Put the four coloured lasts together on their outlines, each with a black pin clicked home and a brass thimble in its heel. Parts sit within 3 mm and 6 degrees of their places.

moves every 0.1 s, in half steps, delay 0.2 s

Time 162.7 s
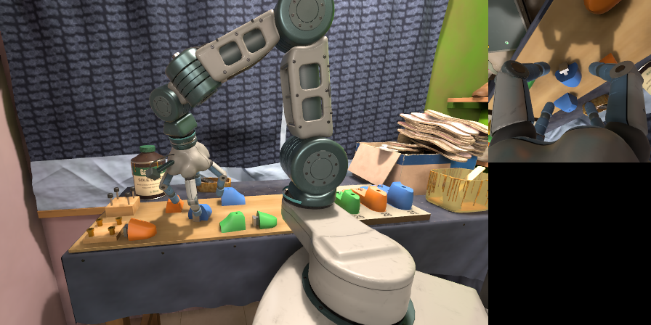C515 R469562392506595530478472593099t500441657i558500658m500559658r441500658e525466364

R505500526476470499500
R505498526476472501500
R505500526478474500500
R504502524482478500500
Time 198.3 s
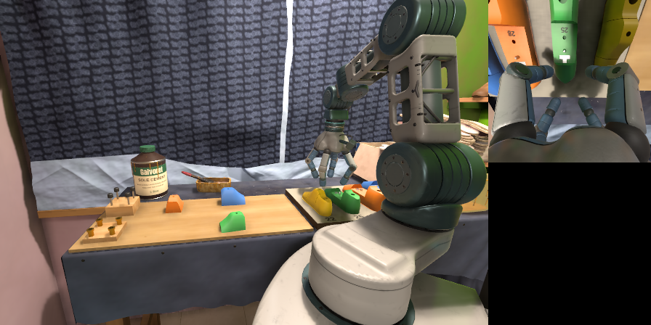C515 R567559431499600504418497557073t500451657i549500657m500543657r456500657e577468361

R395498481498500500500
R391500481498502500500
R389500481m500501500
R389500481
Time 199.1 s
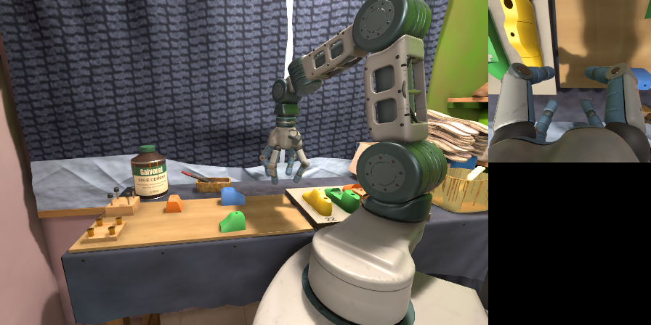C515 R526558423500600503418498558077t500452657i548500657m500547657r453500657e562467366

R389500479498502500500
R391500481
R391502481
R391500481e436518523
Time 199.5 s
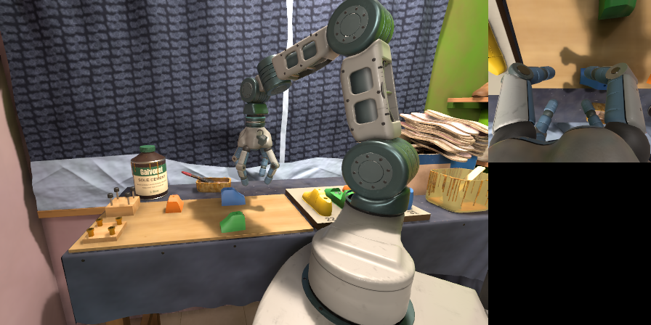C515 R503558419500600502419499559077t500452657i548500657m500548657r453500657e550469372

R389500481
R391500481498500502500
R389500479
R393502481
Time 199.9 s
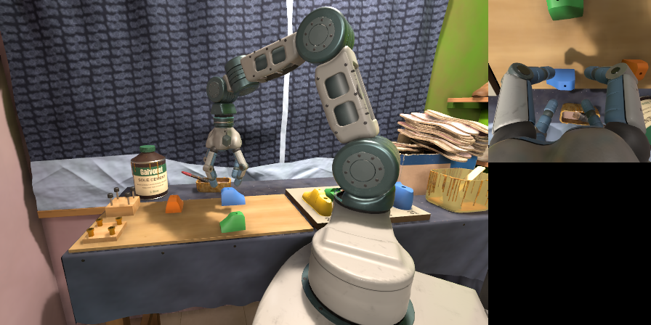C515 R480558415500600502419499559077t500452657i548500657m500548657r453500657e535472377

R398506483500502500500
R410516483
R426526486
R445530490500500502500
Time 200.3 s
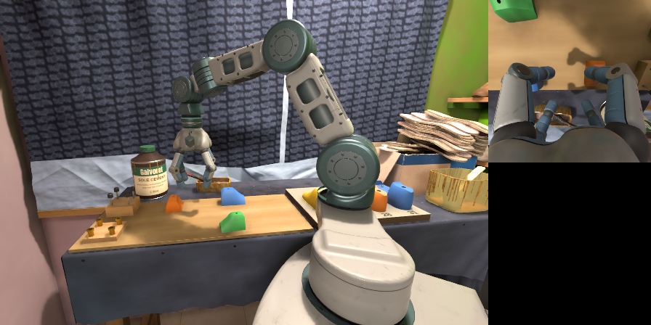C515 R457559411501600501420500560077t500452657i548500657m500548657r453500657e518477380

R463524496
R482514498
R494504499
hold
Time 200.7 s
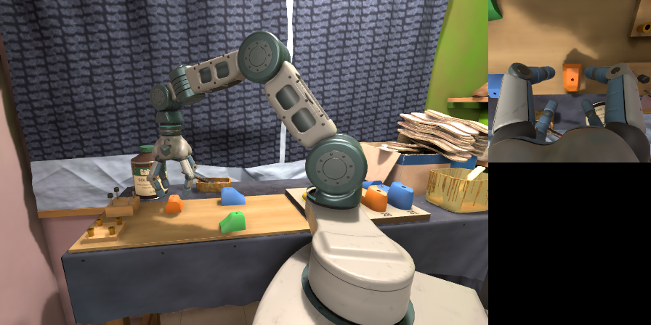C515 R447565409500600500420500560077t500452657i548500657m500548657r453500657e510480381

hold
R500500500
hold
R500504500
R502508502498500500500
R502510502
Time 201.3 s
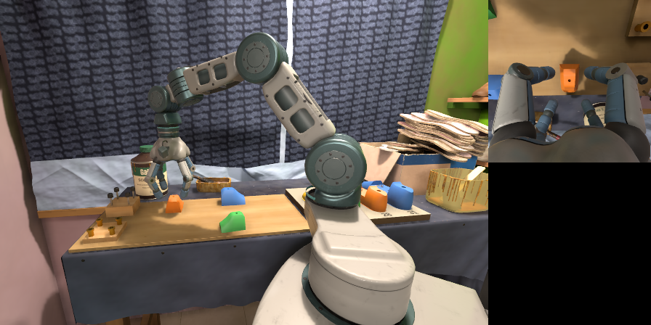C515 R446565409500600501420500560077t500452657i548500657m500548657r453500657e510480381

R500512502
R500522500
R500532500
R500534500
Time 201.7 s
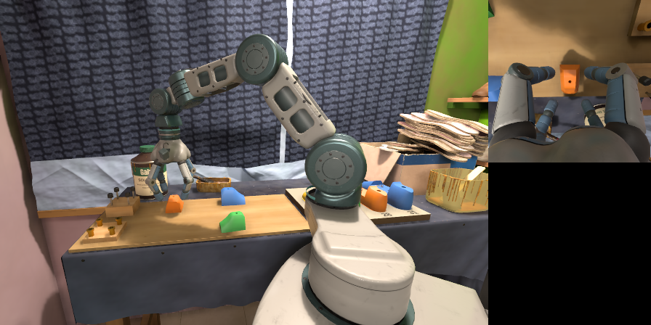C515 R447567409500600500420500560077t500452657i548500657m500548657r453500657e509481382

R500530498e498514502
R500524500
R502520500t500503500i497500500m500498500r502500500
R500514500i494500499m500494499r506500499
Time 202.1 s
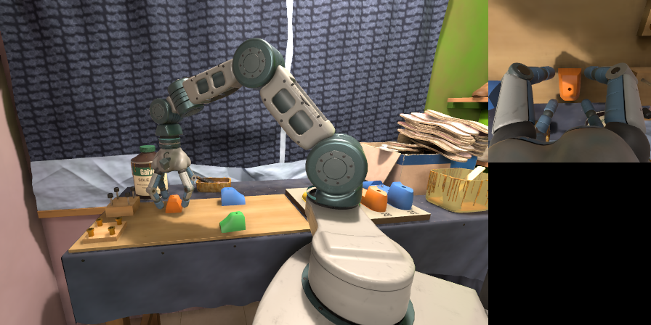C515 R447574409500600500420500560077t500452657i548500657m500548657r453500657e508484382

R500508500i497500500m500498500r502500500
Rt500505499i493500499m500493499r508500499
R500502500t500501500i501500500m500501500r499500500
Rt500504500i496500500m500497500r504500500
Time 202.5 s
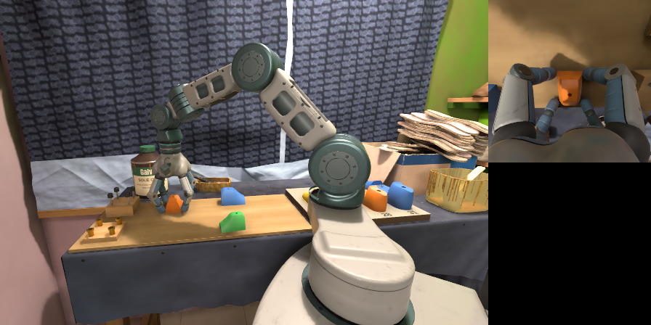C515 R447577409500600500420500560071t500455657i544500657m500544657r456500657e508484383

Rt500504501i496500501m500496501r504500501
Rm500496501r504500501
Rt500499500i501500500m500496500r504500500
Rt500503499i495500499m500496499r504500499
Rt500509497i486500496m500488496r512500496
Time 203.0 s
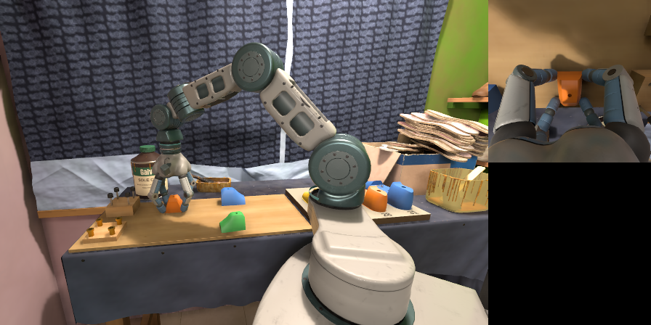C515 R447576409500600500420500560064t500458658i542500658m500541658r460500658e508484383

Rt500515495i478500493m500480493r520500493
Rt500515495i477500492m500479492r522500492
Rm500480493r520500493
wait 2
R508488501
R518474502
R538450502
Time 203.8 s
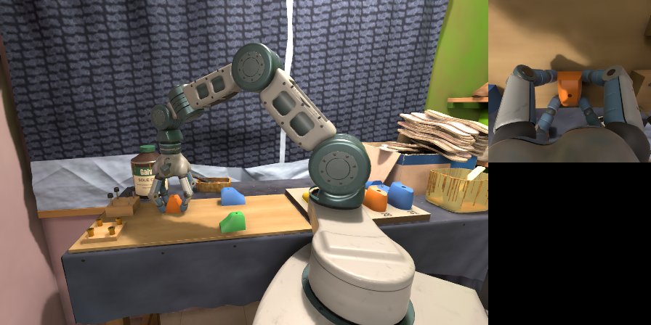C515 R447576409500600500420500560059t500460657i540500657m500538657r462500657e508484382

R555432504
R573426504
R583430507500500500500
R593438506
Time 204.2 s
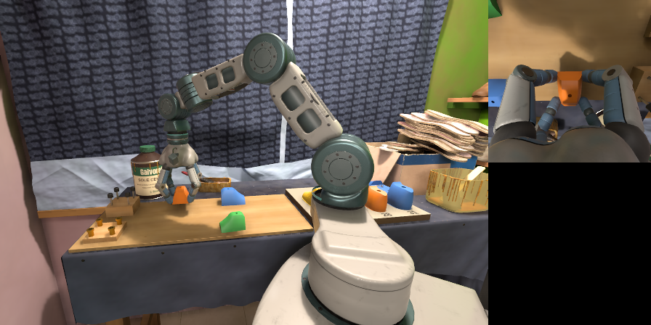C515 R458564410500600500420500560059t500460657i540500657m500538657r462500657e520477380

R599448508
R604464509
R608478509
R609490507
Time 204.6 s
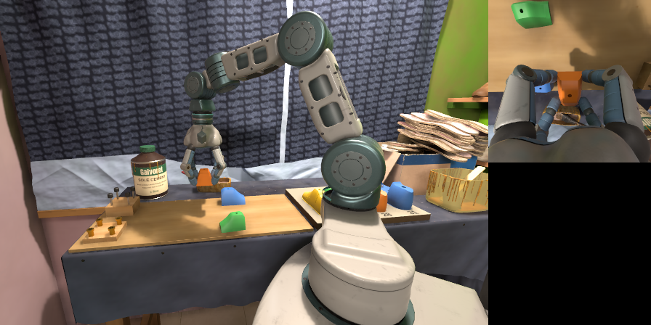C515 R476554412499600500420499560059t500460657i540500657m500538657r462500657e538470374

R609496507
R609498509
R609500509
R609500509
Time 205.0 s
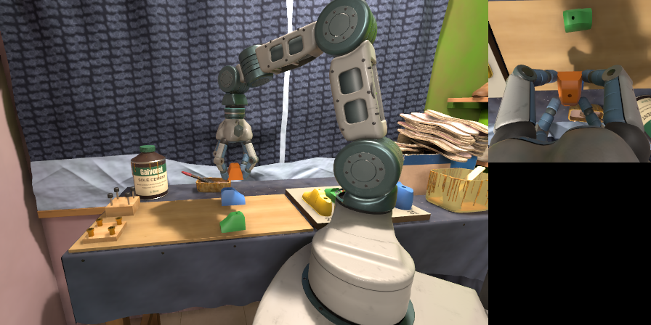C515 R499552413499600500420499560059t500460657i540500657m500538657r462500657e555467368

R609500509
R609498509
R609498509
R609498509502500500500
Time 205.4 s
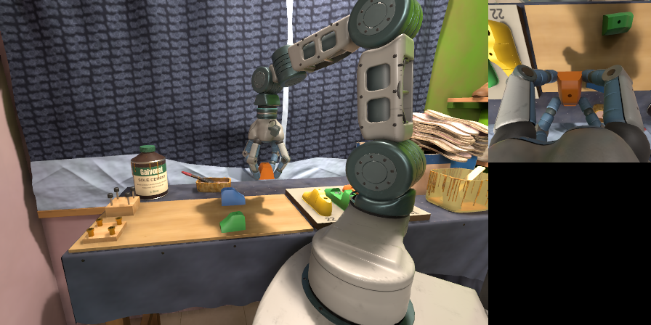C515 R525552415499600500420499560059t500460657i540500657m500538657r462500657e567466360

R609500509
R609500509
R608500509500500498500e532502479
R609500509
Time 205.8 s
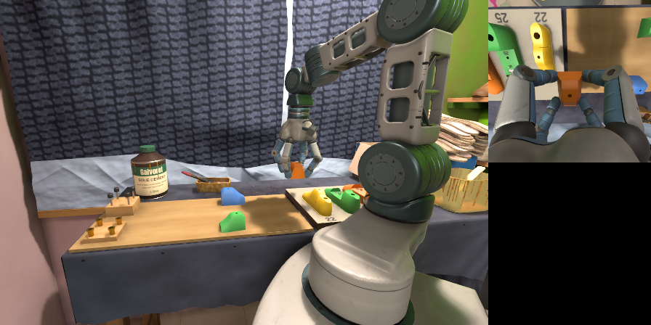C515 R545552417499600501420498559059t500460657i540500657m500538657r462500657e574466352

R611500506
R608498509
R608498509t500513496i478499492m501480493r520499493
R500500500500500500500i478499492m501480493r520499493
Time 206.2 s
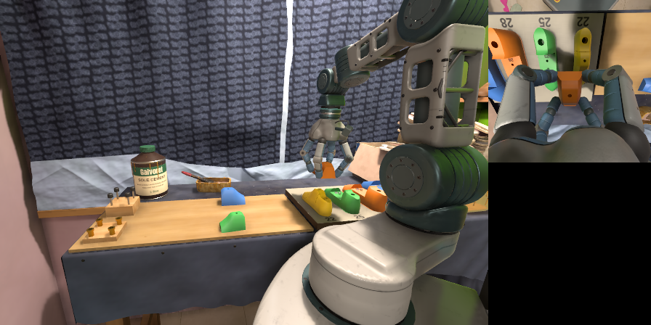C515 R571552419499600501419499559059t500460657i540500657m500538657r462500657e580466350

R453500497i478499492m501480493r520499493
Ri478499492m501481493r520499492
Ri478499492m501481493r520499492
Ri478499492m501480493r520499493
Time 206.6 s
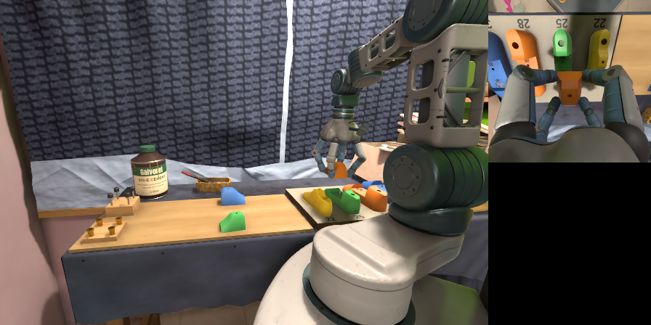C515 R571552419499600501419499559059t500460657i540500657m500538657r462500657e580466350

Ri478499492m501480493r520499493
R500500500i478499492m502480493r520499493
R504500502i478498492m502480493r520498493
R509500505i478498492m502480493r520498493
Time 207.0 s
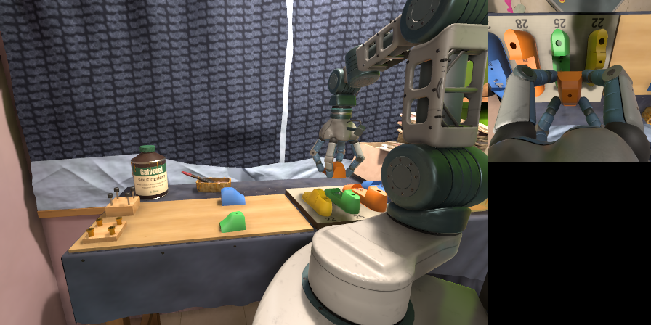C515 R571552419499600501419499559059t500460657i540500657m500538657r463500657e580466350

R517500510i478498492m502480493r520498493
R524502514i478498492m502480493r520498493
R528504515i478498492m502480493r520498493e492498515
R532504517i478498492m502480493r520498493e486498518
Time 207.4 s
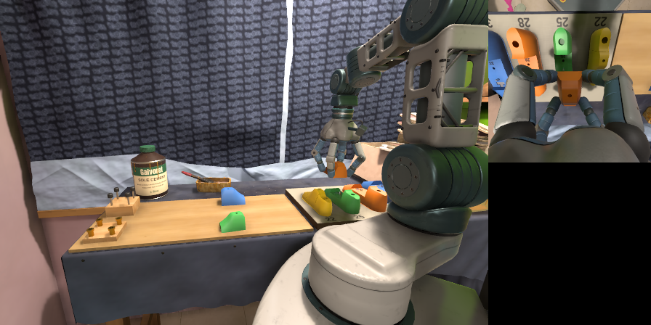C515 R574552421499600500419499559059t500460657i540500657m500538657r463500657e580466351

R534504519i478498492m502480493r520498493e486498518
R540504516i478498492m502480493r520498493e486500520
R540506514i478498492m502480493r520498493e482498520
R537506512i478498492m502480493r520498493e480498518
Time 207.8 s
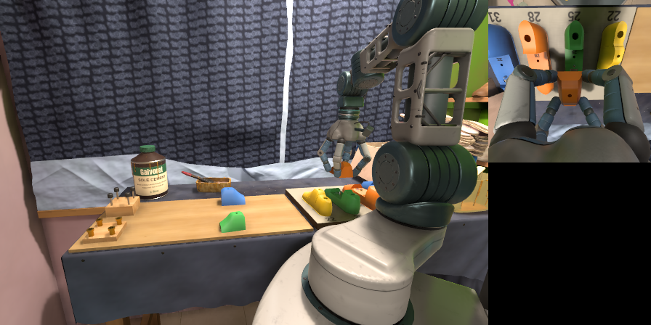C515 R582553424498600501419498559059t500460657i540500657m500538657r463500657e577466355

R537504506i478498492m502480493r520498493e478498518
R534506502i478498492m502480493r520498493e473500515
R530506499i478498492m502480493r520498493e471500515
R528506495i478498492m502480493r520498493e471500513
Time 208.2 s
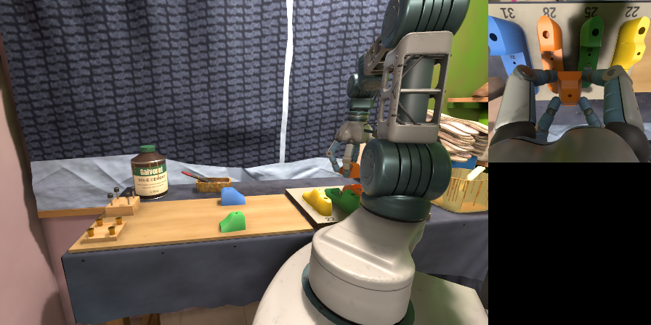C515 R590554426498600501419498559059t500460657i540500657m500538657r463500657e573466359

R525504491t500513497i478498492m502480493r520498493e471498511
R521504488i478498492m502480493r520498493e471498509
R517504486i478498492m502480493r520498493e471498507
R513504487500500498500i478498492m502480493r520498493e473500507
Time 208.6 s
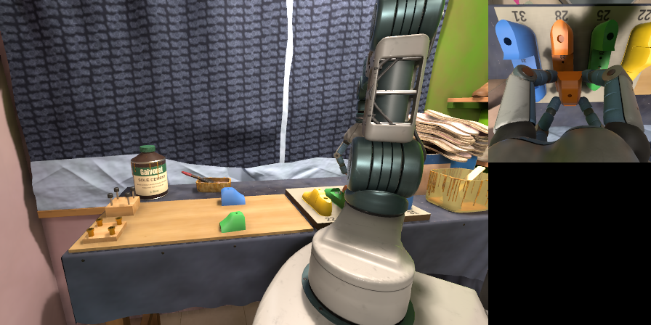C515 R595556424499600501419498559059t500460657i540500657m500538657r463500657e567466362

R511502487t500513496i478498492m502480493r520498493e476500504
R507502487i478498492m502480493r520498493e480500504
R505502489i478498492m502480493r520498493e486500503
R503502494i478498492m502480493r520498493e490500503
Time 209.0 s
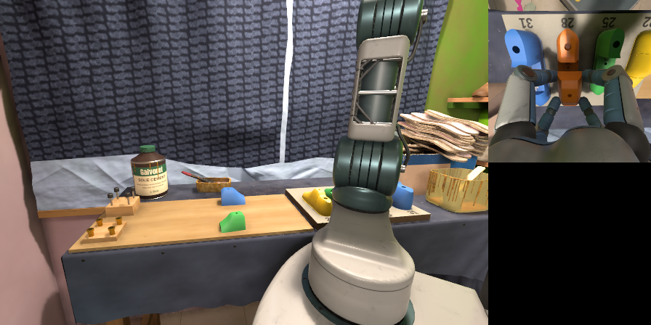C515 R597556421499600501419499559059t500460657i540500657m500538657r463500657e562465363

Ri478498492m502480493r520498493
Ri478498492m502481493r520498493
Ri478498492m503481493r520498493
Ri478498492m503481493r519498493
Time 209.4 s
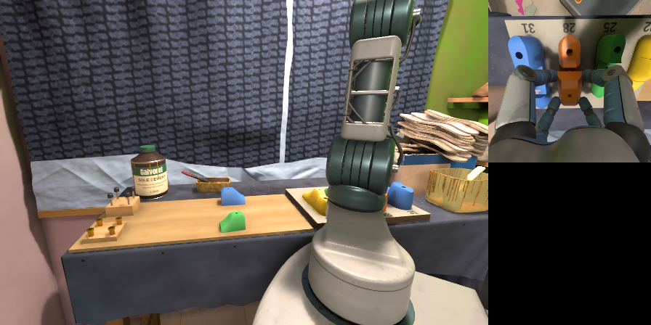C515 R598557420499600501419499559059t500460657i540500657m500538657r463500657e561465364

Ri478497492m503481493r519497493
Ri478497492m503481493r519497493
R500504498i478497492m503481493r519497493
R500508498502500498500i478497492m503481493r519497493
R500510498i478497492m503481493r519497493
R499510494i478497492m503481493r519497493
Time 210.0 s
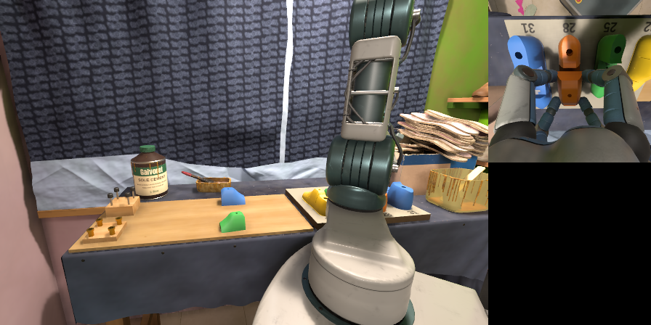C515 R598558420500600501419499559059t500460657i540500657m500538657r463500657e561465363

R499508492i477497492m503481493r519497493
R501508492i477497492m503481493r519497493
R500510496i477497492m503481493r519497493
R500512500i477497492m503481493r519497493
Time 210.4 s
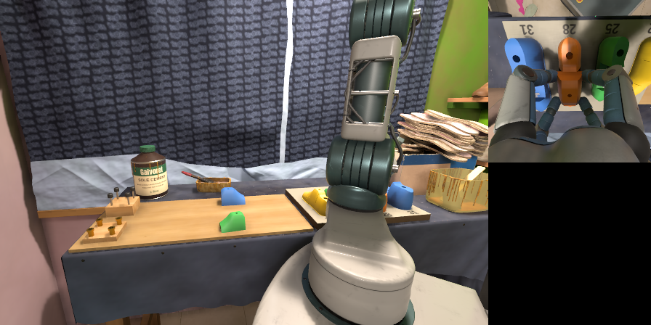C515 R598560419500600501419499559059t500460657i540500657m500538657r463500657e561465363

R500510500i477497492m503481493r519497493
R500510500i477497492m503481493r519497493
R500512500i477497492m503481493r519497493
R500512500i477497492m503481493r519497493
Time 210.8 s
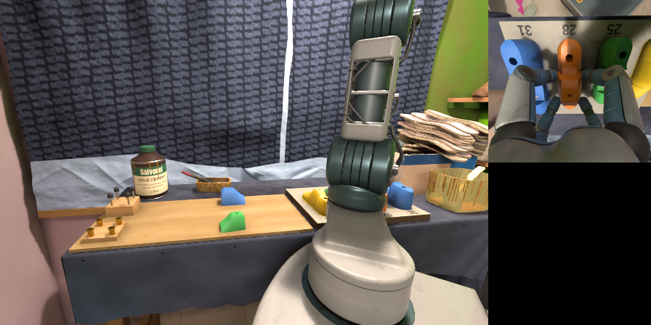C515 R598562419500600501419499559059t500460657i540500657m500538657r463500657e562465364

R500512498i477497492m503481494r519497493
R500510500i477497492m503481494r519497493
R500510500i477497492m503481493r519497493
R500510502i477497492m503481493r519497493
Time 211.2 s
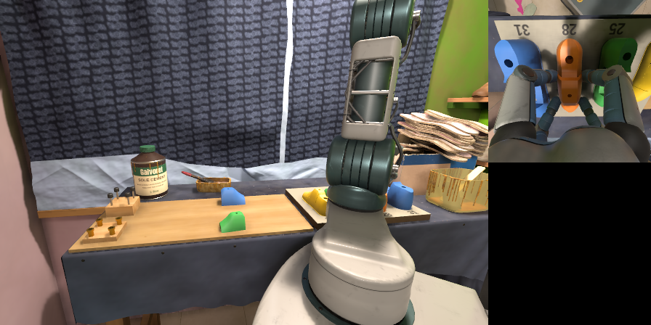C515 R598565419500600501419499559059t500460657i540500657m500538657r463500657e562466365

R500512500i478497492m503481493r519497493
R500514502i477497492m503481493r519497493
R500514502t500511497i482498494m502485495r515498495
R500508502t500504499i493499498m501494498r506499498
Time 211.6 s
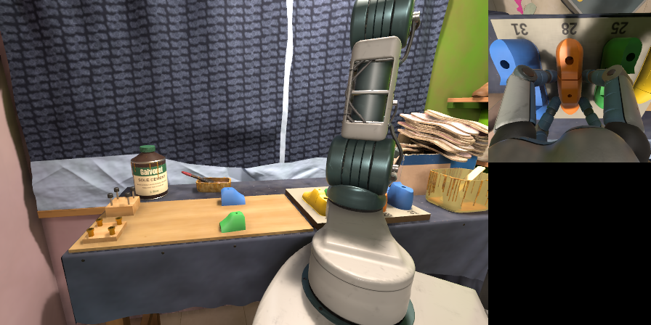C515 R598567419500600501419500559059t500460657i540500657m500538657r463500657e563466366

R500502500t500499500i501500500m500501500r499500500
Rt500497500i503500500m500503500r497500500
Rt500496500i504500500m500504500r496500500
hold
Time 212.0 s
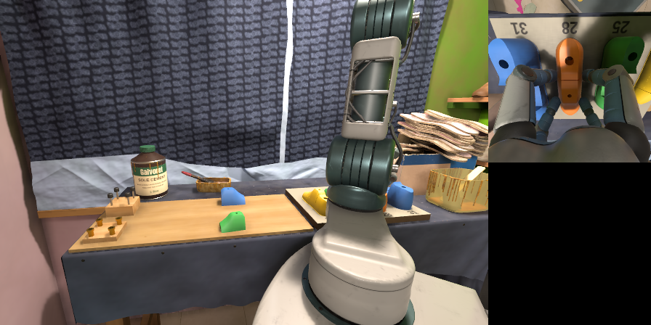C515 R598567419500600501419500559064t500458657i542500657m500540657r460500657e563466366

Rt500498500m500503500
hold
R500494500i501500500r497500500
R498484500t500499500m500502500
R498466500t500494500i506500500m500506500r493500500
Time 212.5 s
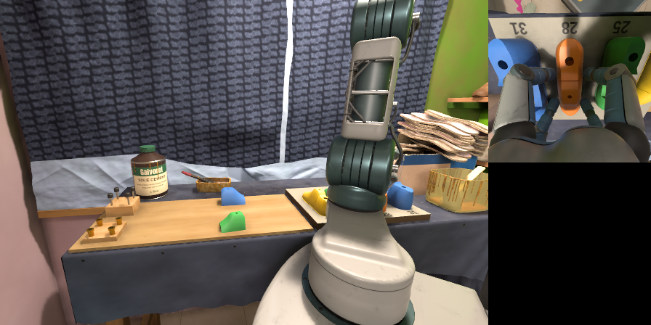C515 R598567419500600501419499559070t500455657i545500657m500544657r457500657e563466366

R500446500m500506501r494500501
R496436500500502500500
R486438499500506500500
R470450501500512500500
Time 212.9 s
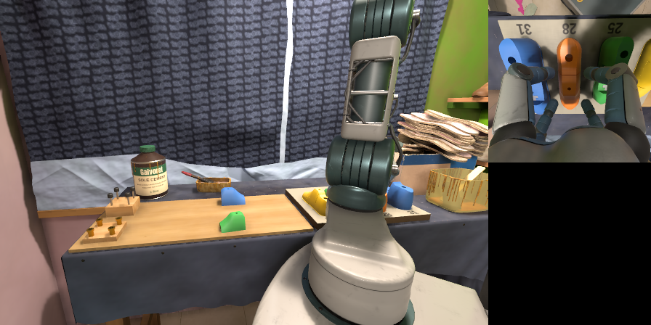C515 R598558419501600502419499559079t500450657i549500657m500549657r452500657e560465362

R452466501498520502500r499500500
R436482501498526502500
R424494502500532500500
R416498501500536500500
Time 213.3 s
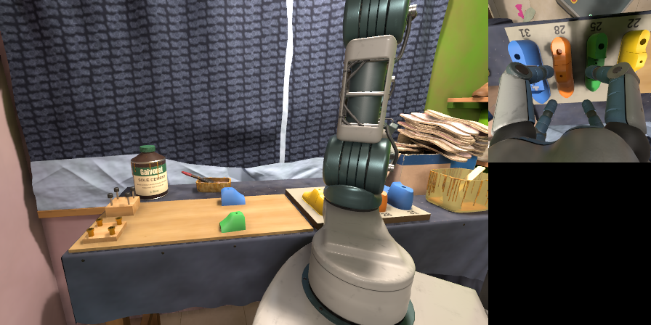C515 R588549419500600501428499570081t500450657i550500657m500550658r450500658e553466358

R412500501500538502500
R414500501498538502500
R414500501498536502500
R412500501500536502500
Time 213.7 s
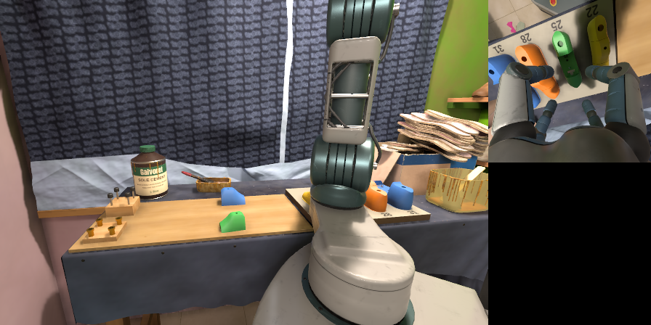C515 R570549420501600501450499586081t500450657i550500657m500550658r450500658e544466354

R412500501500538500500
R412500501500538500500
R412500501498536502500
R414500501500536502500
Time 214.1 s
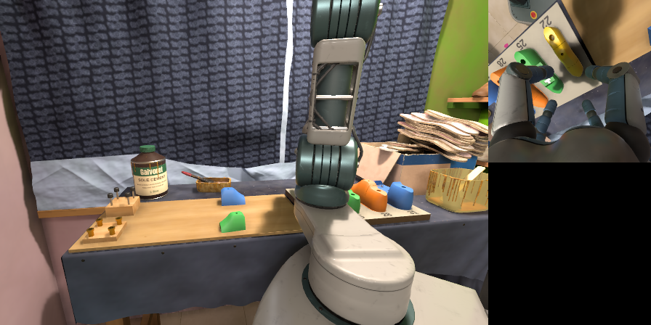C515 R552549420501600501475499597081t500450657i550500657m500550658r450500658e536467351

R414500501500538502500
R412500501500538502500
R412500501500538502500
R414500501500536500500
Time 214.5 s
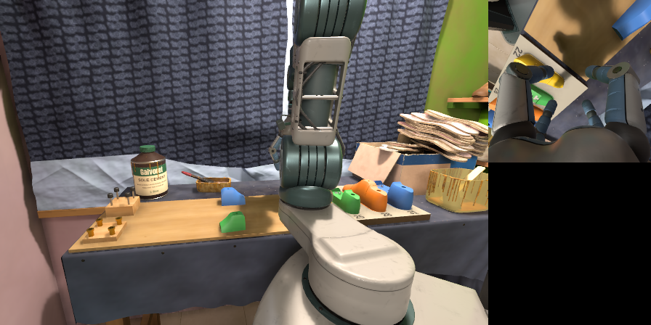C515 R533549420500600501502499600081t500450657i550500657m500550658r450500658e530467350

R414500501500536500500
R414506501500538502500
R414514501500538502500
R416528501500536502500
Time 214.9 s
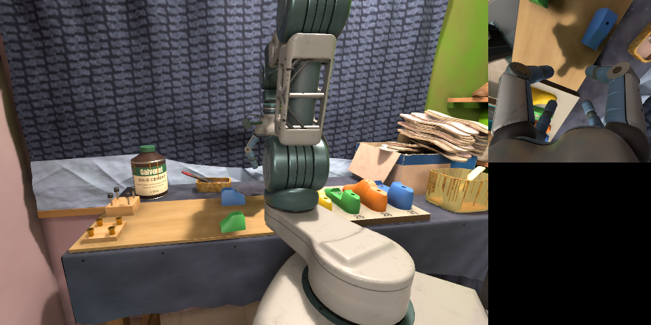C515 R517549420501600501525499597081t500450657i550500657m500550658r450500658e523466351

R418542503500534502500
R428550502500530502500
R442548500500524500500
R458538500500518500500
